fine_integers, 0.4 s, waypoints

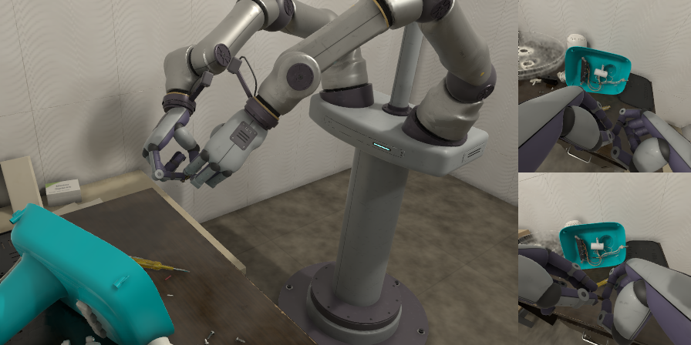R 740 67 859, -8 64 -76, 99 -3 -12, 0, tips 17 42 113, 23 56 114, 5 32 79, -11 28 71. L 734 86 900, 16 -66 -73, -84 -49 25, 4, tips 17 -41 137, 23 -61 138, 6 -62 138, -11 -30 88. Camera 1171 747 1340, -58 -65 -49, -76 65 5
74028,6743,85947,-18469,-17090,-5474,0,1708,4155,11349,2349,5580,11384,550,3213,7890,-1103,2805,7060,73392,8636,89997,22268,-11413,6426,403,1695,-4084,13717,2330,-6121,13769,550,-6153,13774,-1087,-3047,8805

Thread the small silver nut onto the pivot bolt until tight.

74013,6761,85955,-18470,-17091,-5475,0,1810,4960,10815,2350,5089,11149,550,3221,7891,-1093,2836,7008,73495,8773,90023,19573,-16838,8269,20,1754,-4976,13439,2313,-5840,13694,550,-5855,13601,-1087,-2947,8405
